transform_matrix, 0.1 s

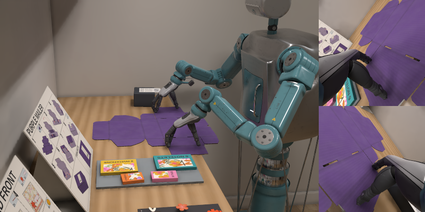R 451 -307 19, -5 -7 -100, 98 20 -6, 96, tips 15 -12 123, 21 105 125, 4 106 125. L 454 115 18, -5 6 -100, -97 22 6, 96, tips 15 12 123, 21 -106 124, 4 -106 125. Base. Camera 763 1418 627, -15 -93 -32, -99 15 2
right matrix: -0.203 0.978 -0.050 0.451 0.978 0.199 -0.069 -0.307 -0.058 -0.063 -0.996 0.019; gripper: 0.096; thumb: 0.015 -0.012 0.123; index: 0.021 0.105 0.125; middle: 0.004 0.106 0.125
left matrix: -0.223 -0.974 -0.046 0.454 -0.974 0.220 0.061 0.115 -0.050 0.058 -0.997 0.018; gripper: 0.096; thumb: 0.015 0.012 0.123; index: 0.021 -0.106 0.124; middle: 0.004 -0.106 0.125
base: 0.000 0.000 0.000

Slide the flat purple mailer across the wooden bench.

right matrix: -0.203 0.977 -0.061 0.444 0.978 0.198 -0.069 -0.313 -0.056 -0.073 -0.996 0.028; index: 0.021 0.106 0.124; middle: 0.004 0.104 0.125
left matrix: -0.223 -0.973 -0.058 0.448 -0.973 0.220 0.064 0.121 -0.049 0.071 -0.996 0.028; middle: 0.004 -0.104 0.126
